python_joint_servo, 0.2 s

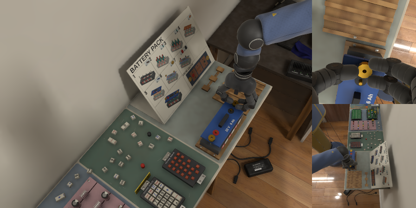R joints 107 60 -125 119 -67 0 -59, 620 -387 96, -1 3 -100, -91 -42 0, 13, tips 0 -20 159, 15 16 160, -15 16 159. Torso joints 758. Base. Camera 263 183 1092, 47 -28 -83, -62 -78 -9
arm.servo_j([1.872, 1.039, -2.180, 2.071, -1.177, -0.005, -1.022])
arm.gripper.move(0.013)
arm.move_thumb(0.000, -0.020, 0.159)
arm.move_index(0.015, 0.016, 0.160)
arm.move_middle(-0.015, 0.016, 0.159)
torso.move(0.758)
base.move(0.000, 0.000, 0.000)

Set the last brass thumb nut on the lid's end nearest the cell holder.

arm.servo_j([1.855, 1.052, -2.157, 2.077, -1.180, -0.021, -0.626])
arm.gripper.move(0.000)
arm.move_thumb(0.000, -0.013, 0.156)
arm.move_index(0.015, 0.010, 0.157)
arm.move_middle(-0.015, 0.009, 0.156)
